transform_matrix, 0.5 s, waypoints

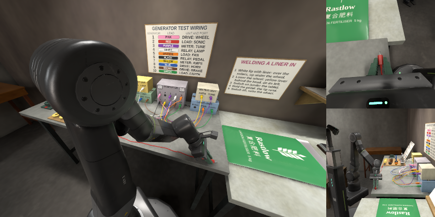R -40 -412 17, -53 -31 -79, -50 86 0, 15. Base. Head -42 34. Camera -105 -61 500, 61 -55 -57, -67 -74 0
matrix: -0.679 -0.505 -0.533 -0.040 -0.400 0.863 -0.308 -0.412 0.616 0.004 -0.788 0.017; gripper: 0.015
base: 0.000 0.000 0.000
head: -0.739 0.601

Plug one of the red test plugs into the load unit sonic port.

matrix: -0.651 -0.561 -0.511 -0.029 -0.446 0.827 -0.341 -0.422 0.615 0.005 -0.789 0.039; gripper: 0.000
